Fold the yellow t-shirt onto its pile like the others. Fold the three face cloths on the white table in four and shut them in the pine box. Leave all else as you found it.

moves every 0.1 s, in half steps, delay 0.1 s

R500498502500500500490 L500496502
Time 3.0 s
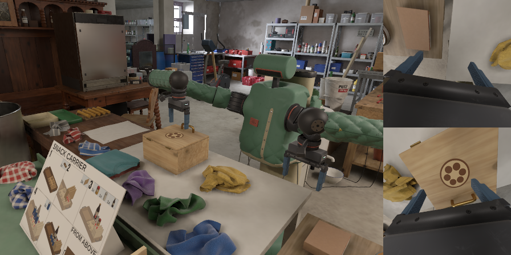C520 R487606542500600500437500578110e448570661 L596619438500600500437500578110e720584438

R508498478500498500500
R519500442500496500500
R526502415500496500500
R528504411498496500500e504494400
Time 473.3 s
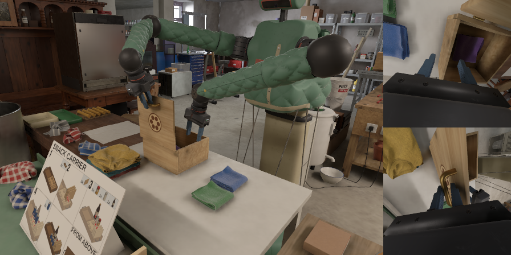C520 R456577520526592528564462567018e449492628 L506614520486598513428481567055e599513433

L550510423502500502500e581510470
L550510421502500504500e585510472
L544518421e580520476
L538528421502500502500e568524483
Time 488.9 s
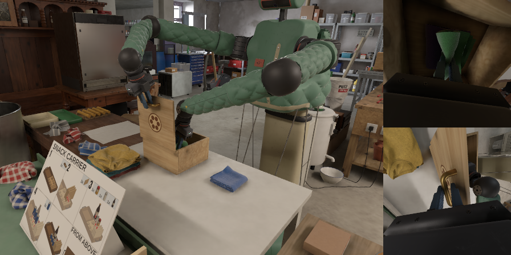C520 R456577520526592528564462567018e448492628 L485637544481597518429474566010e572530449

L502512502
hold
hold
hold
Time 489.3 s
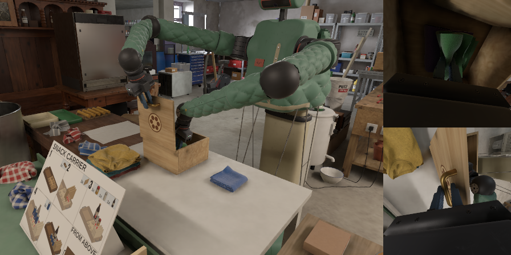C520 R456577520526592528564462567018e448492628 L485640544481597518429474566010e572532450

L498480506502502502500
L492464510502504506500
L488456512504504506500
L488456514504504506500e496490502
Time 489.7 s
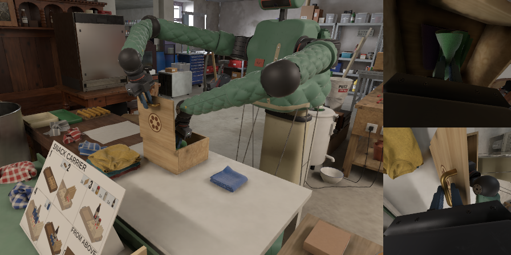C520 R456577520526592528564462567018e448492628 L484635546479596519431472567010e572530449

L486458516504506506500e494490504
L484460516504506508500e492492506
L484462516502506508500
L484464518502506508500
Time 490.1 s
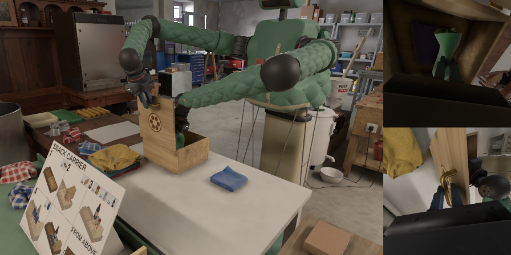C520 R456577520526592528564462567018e448492628 L480627549476594523435467568010e571526449

L486464516504506506500
L490472512502504504500
L494482506502504504500
hold
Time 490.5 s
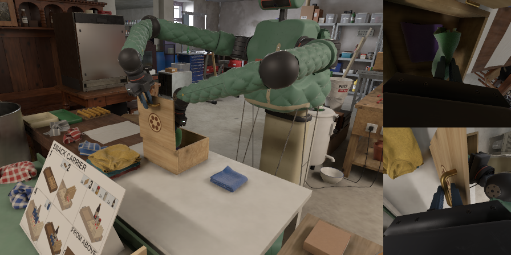C520 R456577520526592528564462567018e448492628 L477621552473593525439463570010e570524450

L502496500
hold
hold
hold
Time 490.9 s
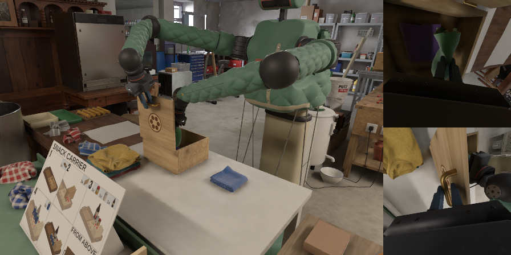C520 R456577520526592528564462567018e448492628 L476620552473593526439463570010e570524450

hold
hold
L504496500
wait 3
L508506496
L514516492
